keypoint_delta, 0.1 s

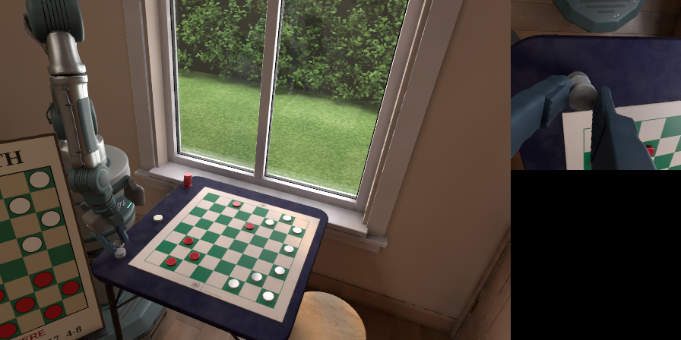R -349 721 789, 14 97 20, 58 -24 78, 28. Base. Camera 1484, 3 50 87, 100 -7 0

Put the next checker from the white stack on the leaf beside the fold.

R510497499506498507495502492
